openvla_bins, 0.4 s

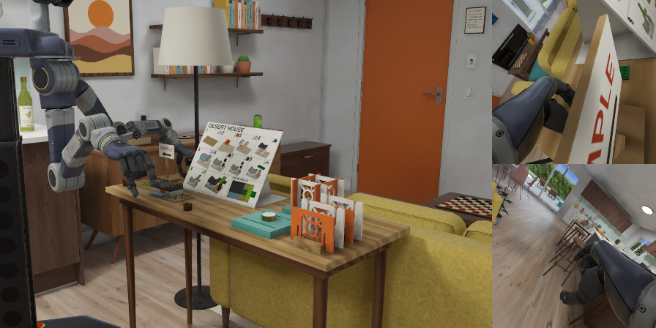R -255 58 1274, 32 94 -13, 64 -31 -70, 46, tips 15 5 123, 15 89 124, 6 43 74, -10 40 66, -21 39 59. L -267 43 2303, -1 99 13, -100 -2 9, 25, tips 15 -25 125, 24 -66 126, 7 -65 126, -10 -40 64, -22 -39 58. Base. Camera 523, 0 -98 -20

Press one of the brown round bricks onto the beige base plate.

128 128 128 128 128 128 124 128 128 128 128 128 128 128 128 128 128 128 128 128 128 128 129 103 123 128 128 128 26 128 126 127 128 130 128 127 130 127 128 128 127 128 128 126 128 128 128
